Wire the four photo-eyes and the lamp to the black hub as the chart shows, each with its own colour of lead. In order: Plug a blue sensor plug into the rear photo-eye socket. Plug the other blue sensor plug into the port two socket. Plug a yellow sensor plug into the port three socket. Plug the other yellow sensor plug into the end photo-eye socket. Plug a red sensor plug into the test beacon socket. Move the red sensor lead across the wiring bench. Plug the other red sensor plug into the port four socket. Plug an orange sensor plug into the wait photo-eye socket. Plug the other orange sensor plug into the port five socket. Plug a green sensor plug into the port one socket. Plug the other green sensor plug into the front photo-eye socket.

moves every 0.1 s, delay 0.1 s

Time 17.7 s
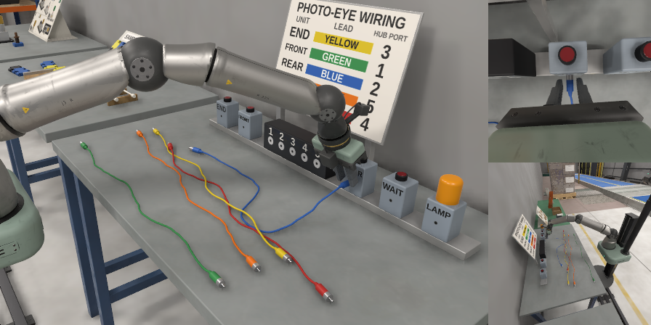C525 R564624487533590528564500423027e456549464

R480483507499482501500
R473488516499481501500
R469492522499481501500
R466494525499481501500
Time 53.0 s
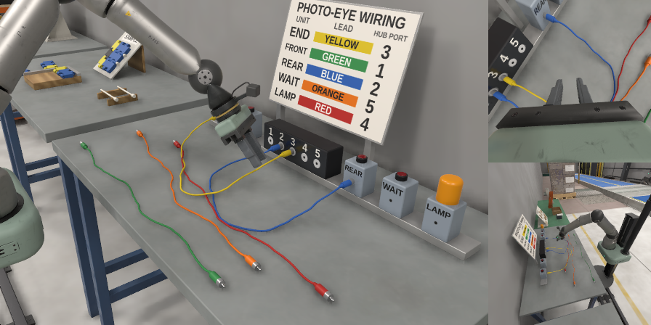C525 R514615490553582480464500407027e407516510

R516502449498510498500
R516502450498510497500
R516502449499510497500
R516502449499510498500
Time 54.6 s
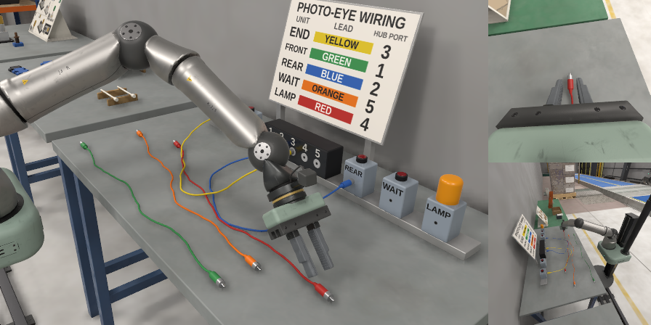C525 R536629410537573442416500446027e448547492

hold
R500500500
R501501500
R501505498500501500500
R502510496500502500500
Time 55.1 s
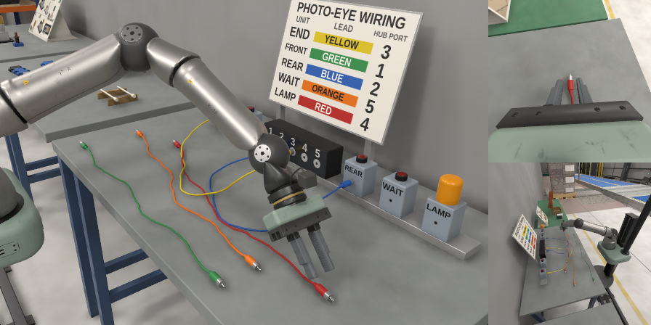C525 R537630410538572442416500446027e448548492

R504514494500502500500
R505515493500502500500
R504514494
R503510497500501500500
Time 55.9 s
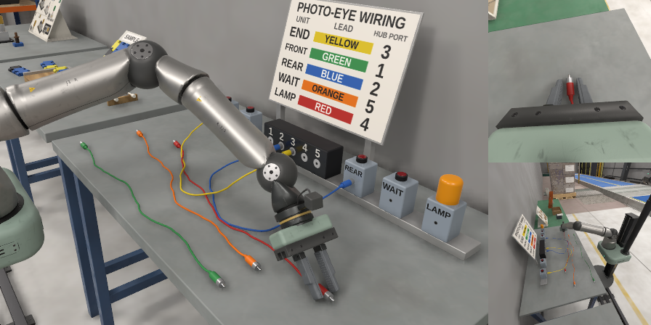C525 R539638407535572440414500449027e452557490

hold
hold
hold
hold
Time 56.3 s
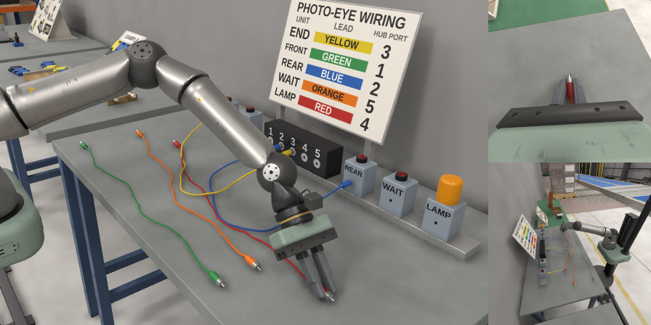C525 R539638407535572440414500449014e452557490

hold
hold
hold
hold
R500490500499496501500
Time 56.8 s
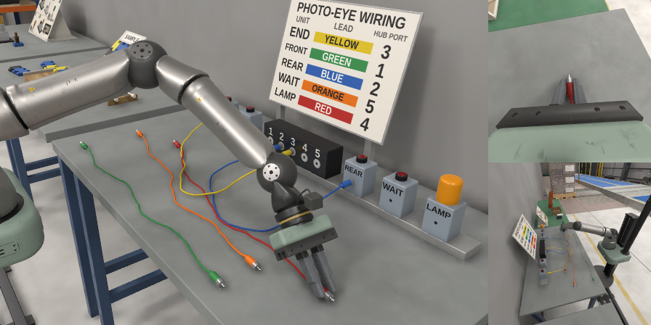C525 R539638407535572440414500449014e452557490

R501478501498492503500
R501469501498489504500
R503466502497486504500
R508470504496484504500
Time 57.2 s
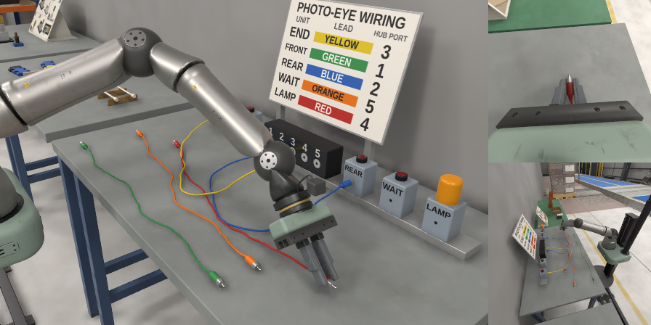C525 R539630407539572443420495440014e450548488

R513478507495484505500
R517485508495484505500
R518490510495483504500
R518494510495483503500
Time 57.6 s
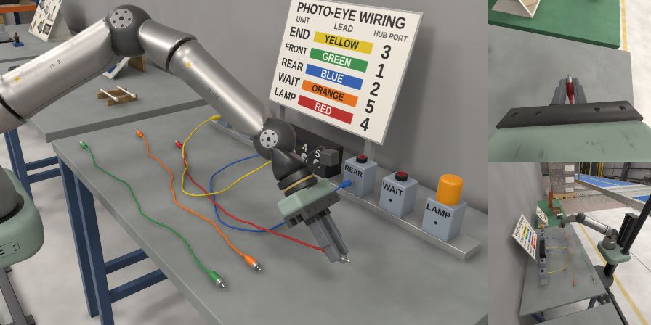C525 R544619410547571448438485423014e447538482

R520495511494483503500
R520497511494483503500
R521498512494483502500
R521499512494483502500
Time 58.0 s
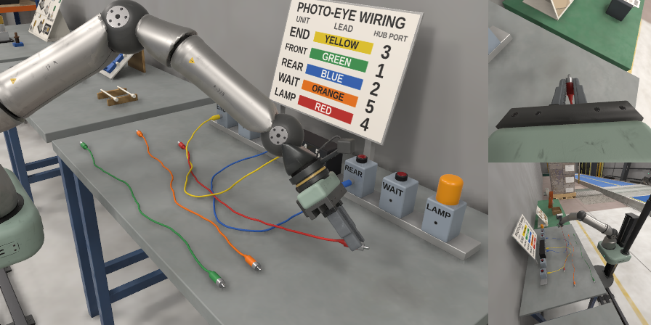C525 R553617414556570456461475411014e447535475

R522500513494483502500
R522500513494483501500
R522501513494483500500
R522501513493483500500
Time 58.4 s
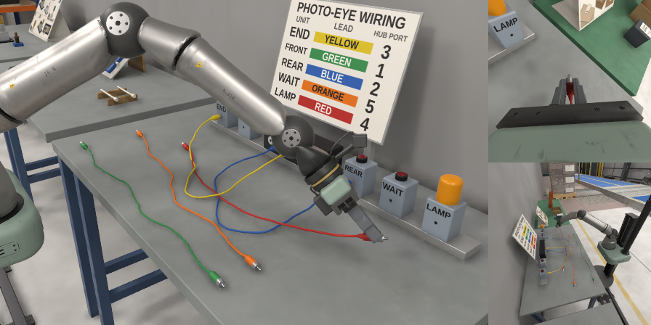C525 R563617420565568465486465407014e449535468

R522502513493483500500
R522502513494483499500
R522503513494483499500
R522504514494483499500
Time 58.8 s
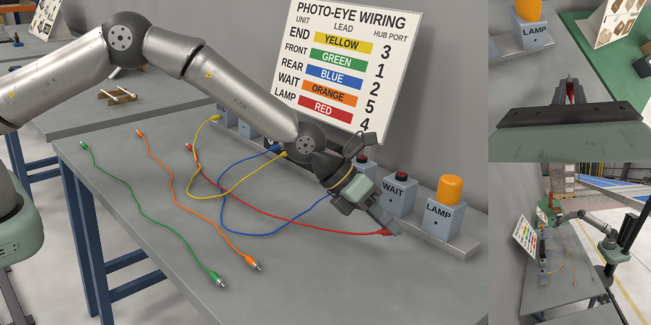C525 R573618426572565476510455411014e452539458

R522505514494483498500
R522506514494483497500
R522508516494483497500
R522513516495484497500
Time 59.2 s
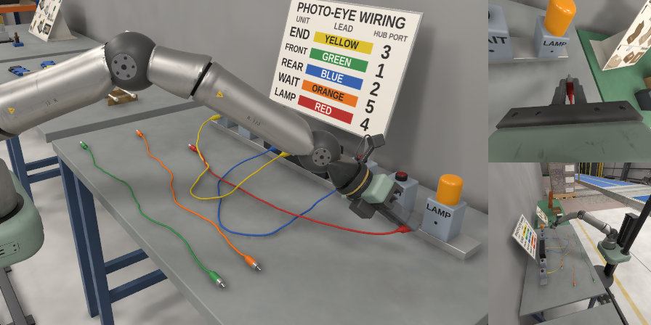C525 R583620432578561489531446422014e455546447

R520517515496486497500
R515516512497489497500
R510512509498492498500
R505507505499496499500
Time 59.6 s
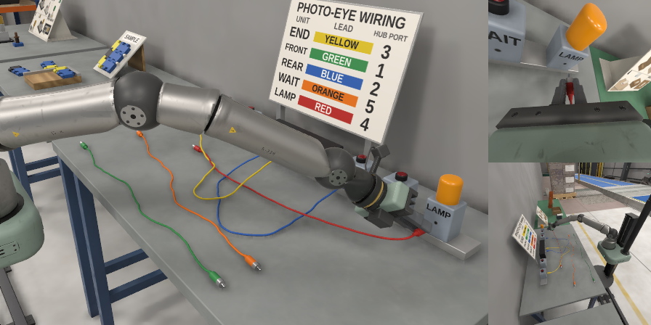C525 R592626438582558502544440434014e459561438

hold
hold
hold
hold
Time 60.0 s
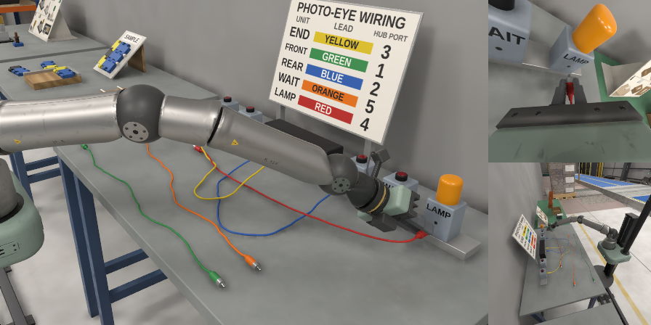C525 R593628439582557504546439436014e459564437

hold
hold
hold
hold
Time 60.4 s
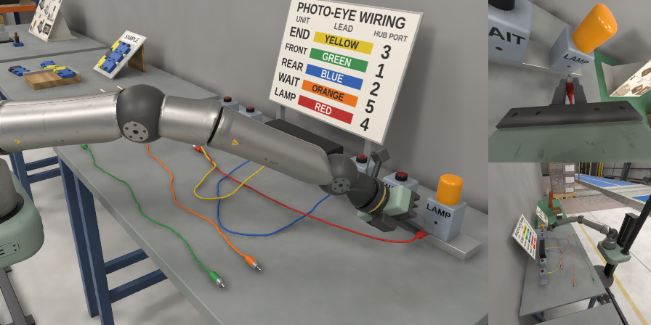C525 R593628439582557504546439436014e459564437

hold
hold
hold
R502498504
R505496508
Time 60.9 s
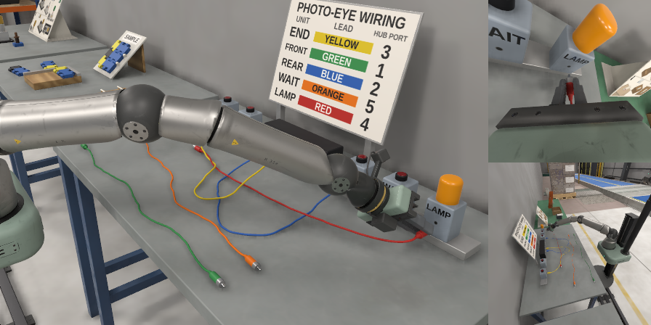C525 R593628439582557504546439436014e459564437

R507497508
R508499506
R507501506
R506501506
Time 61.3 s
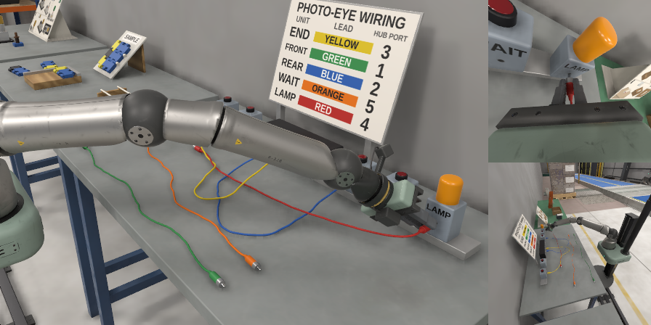C525 R596626442582557504546439436014e461568440

R506501506
R506501506
R506501505500499499500
hold
